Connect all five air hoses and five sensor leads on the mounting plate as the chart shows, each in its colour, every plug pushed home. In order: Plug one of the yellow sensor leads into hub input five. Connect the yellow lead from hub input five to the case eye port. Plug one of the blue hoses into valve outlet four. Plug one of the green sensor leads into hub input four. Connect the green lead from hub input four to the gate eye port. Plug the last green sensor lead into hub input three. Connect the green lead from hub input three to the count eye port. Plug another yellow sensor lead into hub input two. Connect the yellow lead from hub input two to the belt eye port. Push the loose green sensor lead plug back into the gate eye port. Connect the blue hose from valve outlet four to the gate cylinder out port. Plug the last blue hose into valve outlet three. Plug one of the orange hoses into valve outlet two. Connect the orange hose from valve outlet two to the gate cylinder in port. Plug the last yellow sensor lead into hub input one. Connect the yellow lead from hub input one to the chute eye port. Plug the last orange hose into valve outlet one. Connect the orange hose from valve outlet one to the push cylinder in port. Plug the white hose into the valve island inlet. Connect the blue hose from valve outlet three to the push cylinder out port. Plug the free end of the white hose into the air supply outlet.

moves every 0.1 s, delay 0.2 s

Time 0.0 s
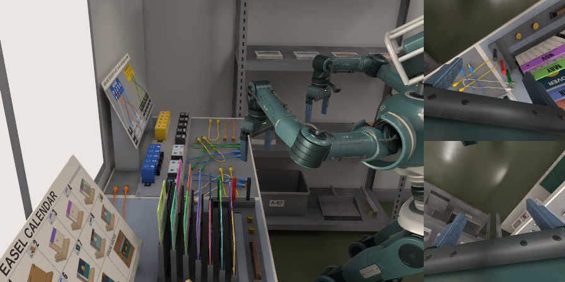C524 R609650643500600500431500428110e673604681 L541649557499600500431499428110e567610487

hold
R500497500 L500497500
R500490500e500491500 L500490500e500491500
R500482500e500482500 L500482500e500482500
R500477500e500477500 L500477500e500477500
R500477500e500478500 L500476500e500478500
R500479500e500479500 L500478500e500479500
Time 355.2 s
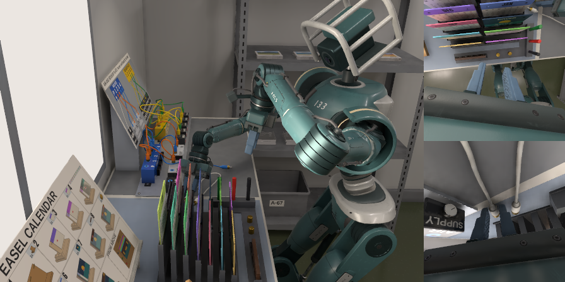C524 R486700566478581445593500463015e549657651 L532625514483598506532499595032e561588439

hold
hold
R501499499
hold
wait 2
R500491500500499500500
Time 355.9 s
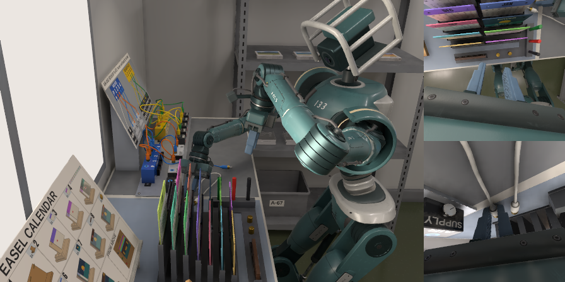C524 R486699566478581445593500463013e549657651 L532625514483598506532499595032e561588439

R501479500501498499500
R503465500504493498500
R507456500507488498500
R511453501511481498500
R515456502514475497500
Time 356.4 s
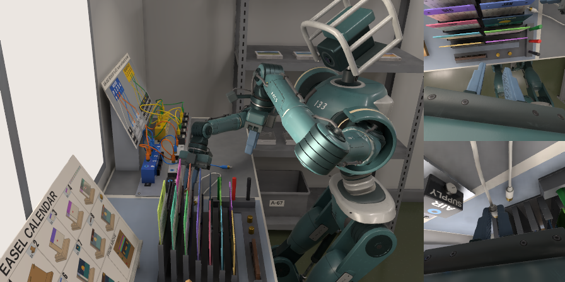C524 R487688566483583447595500470013e546653652 L532625514483598506532500595032e561588439

R516462503517471498500
R517468503518470500500
R517473505518470503500
R516476506518469505500
R515479507517469506500e487467490
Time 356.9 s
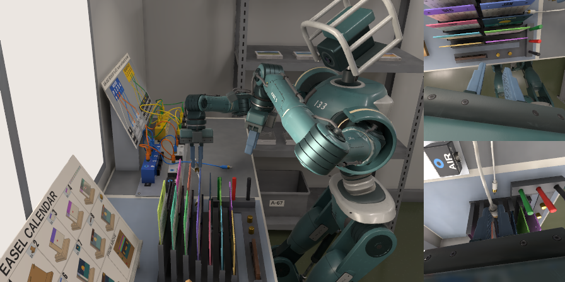C524 R495667568505596471598501519013e534637645 L532625514483598506532500595032e561588439

R513480508515469508500e491459499
R510480510513468509500e495458503
R509481510511468510500e499461506
R506483510509467510500e502473508
R504485511507467510500e505484512
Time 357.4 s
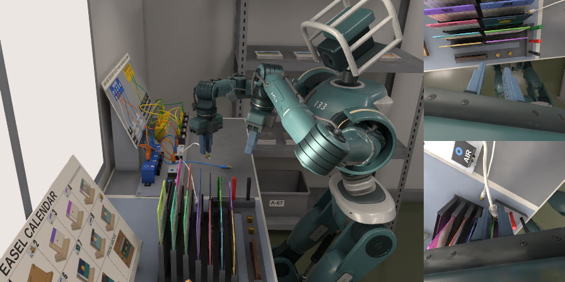C524 R502656574498600501570501571013e528618642 L533625514483598506532499595032e561588439

R501487513505466510500
R498489513503466509500
R495491513501466507500
R492493514501465506500
R488494515500465506500
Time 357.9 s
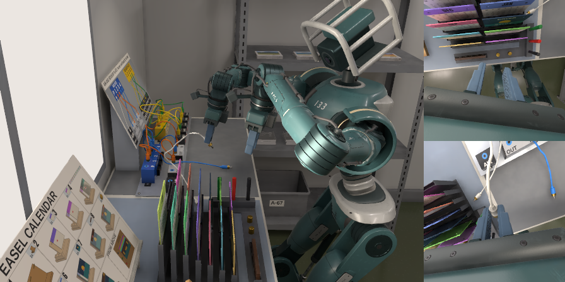C524 R502649580478598503514500599013e531609649 L533625514483598506532499595032e561588439

R483495515499466506500
R470498515499472507500
R457501514498482508500
R450504509497501508500
R450508504497520508500
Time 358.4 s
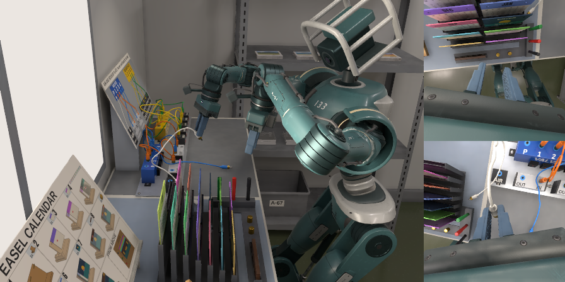C524 R491647588471595486457500590013e539612661 L533625514483598506532499595032e561588439

R454511501497529511500
R460514503498531514500
R466517507499530518500
R471520510500529521500
R476523511502528522500
